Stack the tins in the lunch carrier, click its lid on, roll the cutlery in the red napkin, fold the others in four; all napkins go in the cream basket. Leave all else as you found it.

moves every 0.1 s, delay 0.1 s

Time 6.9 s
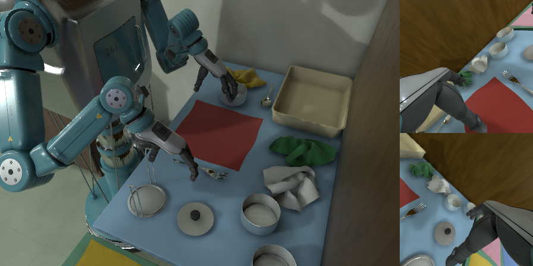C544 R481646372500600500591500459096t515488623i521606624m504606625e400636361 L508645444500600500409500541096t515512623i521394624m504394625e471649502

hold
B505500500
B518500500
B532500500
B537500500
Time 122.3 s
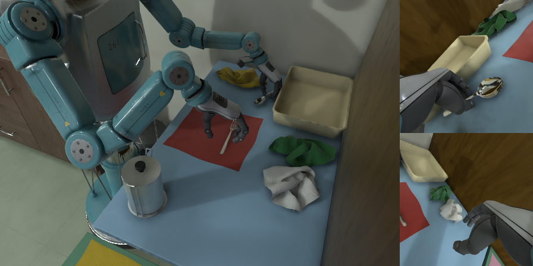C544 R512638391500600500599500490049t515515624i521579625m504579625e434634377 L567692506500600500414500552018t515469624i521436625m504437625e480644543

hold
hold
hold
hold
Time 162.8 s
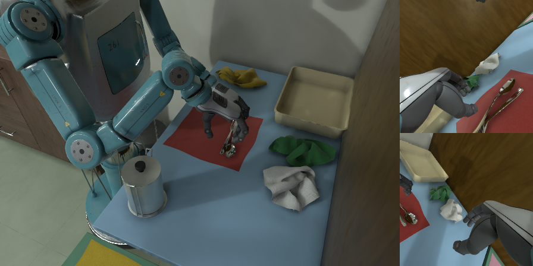C544 R512638391500600500599500490049t515515624i521579625m504579625e434634377 L529676450536592482420540545032t515476625i521430625m504430625e464652536

L508496507500500502500
L504498504500500501500
hold
hold
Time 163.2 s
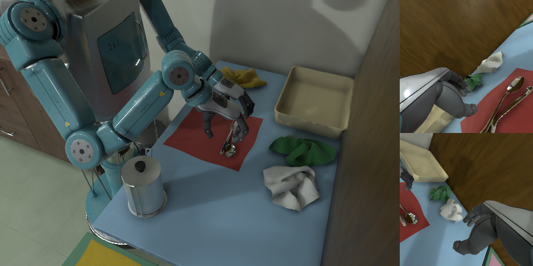C544 R512638391500600500599500490049t515515624i521579625m504579625e434634377 L532674452533593482419537546031t515476625i521431625m504430625e467650539

hold
Rt500499500i500501500
Rt500493501i500508502m500504501
Rt500484501i500516501m500513501
Rt500477500i500522499m500522501
Rt500479498m500523499
Ri500511498
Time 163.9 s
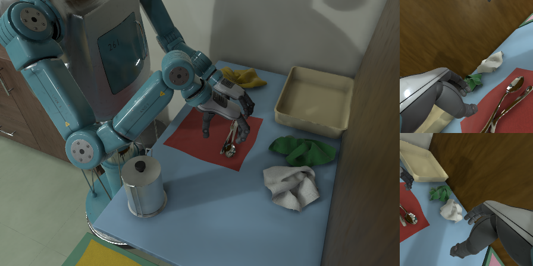C544 R512638391500600500599500490085t515497625i521598626m504595627e434634377 L532675452533593482419537546031t515476625i521431625m504430625e467650539

hold
hold
hold
R501502501 L501500500500500501500
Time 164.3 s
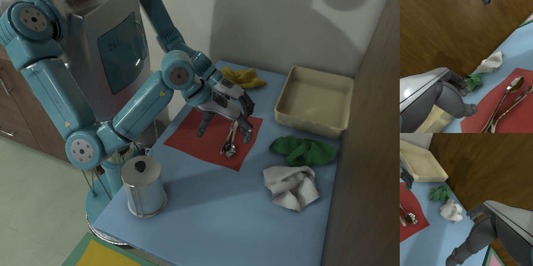C544 R512638391500600500599500490096t515488623i521605624m504606625e434634377 L532675452533593482419537546031t515476625i521431625m504430625e467650539

R502505503t500504501i500496501m500497500 L503500501
R503509506t500507502m500498500 L505501503501501502500
R505513508500501500500t500511503i500493502m500497501 L506501505502502504500t500499500
R506517510t500505500i500495500m500496500 L508502506503502505500
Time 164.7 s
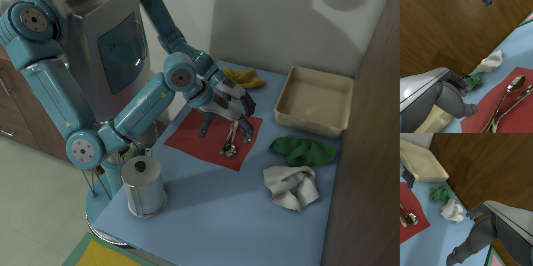C544 R514642393500600500599500489094t515494625i521601626m504604625e433635378 L533675453529594483419534547031t515476625i521431625m504430625e470649539

R507519512500501500500t500503500i500495500m500492500 L510502506503502505500
R507519512500502500500m500490500 L510502507503503505500
R507520512t500504499i500497499m500494500 L509502507503503505500
R507520512t500503500i500496500m500495500 L509502507503502505500
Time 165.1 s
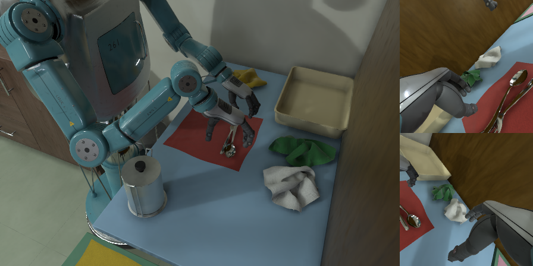C544 R516649397499600500599501487084t515497625i521596626m504595625e433638381 L537676456523596486418526551030t515476625i521431625m504430625e474647541

R507520512500501500500t500505500i500493500m500495500 L509502506503502505500t500499500
R507519512t500504500i500494500m500495500 L510502506503503505500i500501500m500501500
R507519511500501500500t500507500i500493500m500493500 L510503506503503505500
R507519510t500510500i500495500 L509503506503502505500
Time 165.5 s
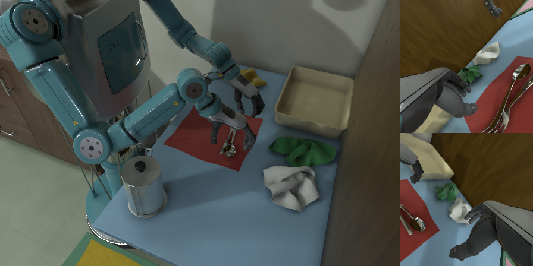C544 R519657402499600500599501486071t515503625i521588625m504590625e433640386 L541677459515598490419518555029t515475625i521431625m504431625e479644542

R506519510t500511500i500495500m500493500 L509503506503502505500
R506519509500501500500t500509500i500495500 L509504506503503505500
R506519509t500504500i500495500m500493500e501500504 L509504506503503505500
R507519510t500502500i500495500e502499502 L508504506504502504500
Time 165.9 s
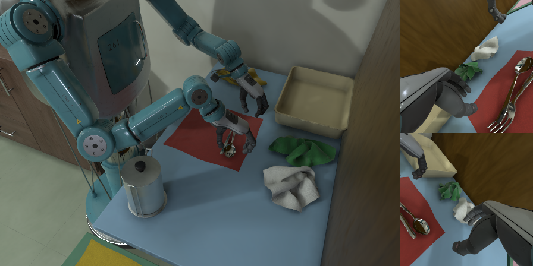C544 R522666407499600500599501485053t515514625i521582625m504582625e433642390 L544679462507600494420509559029t515475625i521431625m504431625e484641542

R507518509501500501500t500505500i500493500m500495500e504498500 L508503506504502504500t500499500
R506518509t500503500i500495500m500495500e505497498 L508504505503502505500i500501500m500501500
R506517508500501500500t500504500i500495500m500495500e505496496 L509504505503502504500
R505517507500501500500t500504500i500495500m500495500e503498500 L507505504502502503500
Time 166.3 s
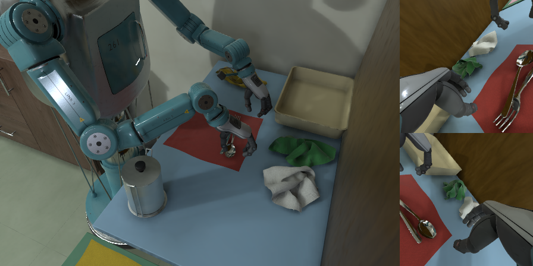C544 R525674411498600501599502485043t515518625i521575625m504576625e435641390 L547680464500600499421501562028t515474625i521432625m504432625e488638541

R503516506t500504500i500495500m500495500e501500504 L505506503502502502500
R502515504t500505500i500495500m500495500 L503507502
R501514502t500502500i500499500m500499500 L502508500500500501500
R501513501t500509498i500495499m500497499 L501508499
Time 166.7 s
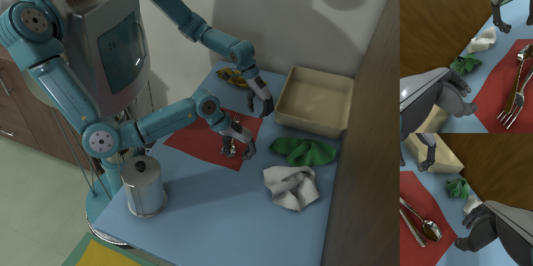C544 R526681413497600501599503484032t515522625i521570625m504570625e435641391 L549684466498600501423497563027t515474625i521432625m504432625e490637540

R501513502t500501500i500499500m500499500 L501507499500500500500
R500512502t500505499i500497500m500498500 L501507500
R500510501t500499500i500500501 L501506500
R501507501t500505499i500497499m500498499 L501505500
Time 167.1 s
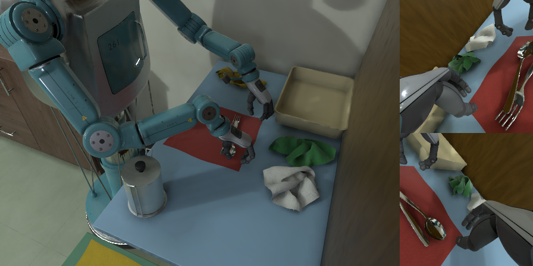C544 R526686413498600501599503484026t515527624i521567625m504568625e435642392 L550686465497600501423497563027t515474625i521432625m504432625e490637539

R501504501t500499500i500501500m500499500
R500501500t500499501 L500501500
Rm500501501
hold
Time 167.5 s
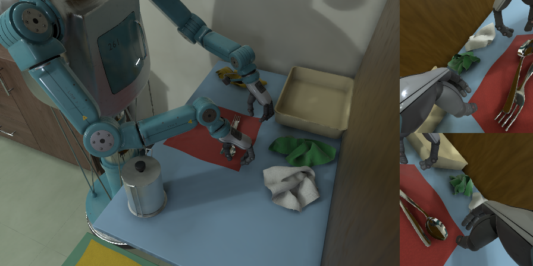C544 R527687414498600501599502484027t515526625i521568625m504568625e435642393 L550687465498600501423497563027t515474625i521432625m504432625e490638539

R500500500
hold
R500502500 L500502500
R500504500 L501504500
R501506501 L501506500
R501507501 L501507499
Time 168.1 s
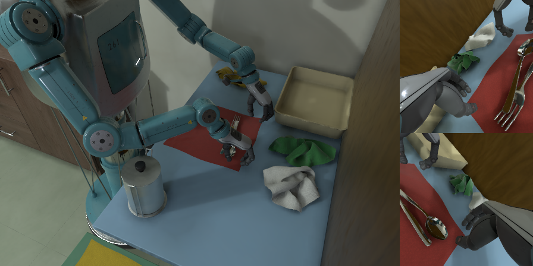C544 R527688413498600501599502484027t515526625i521568625m504568626e435642393 L550688465497600501423497563027t515474625i521432625m504432625e489638538

R501508500 L500508499
R501508500 L500507500
R501506500 L500506500
R500504500 L501505499500500499500
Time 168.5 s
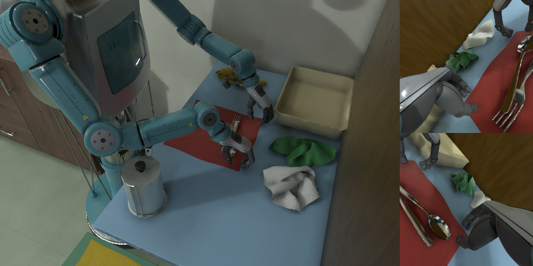C544 R527692414498600501599502484027t515526625i521568625m504568626e435642394 L550691465497600501423497563027t515474625i521432625m504432625e489638537

R500502500
hold
hold
hold
R500501500 L500501501
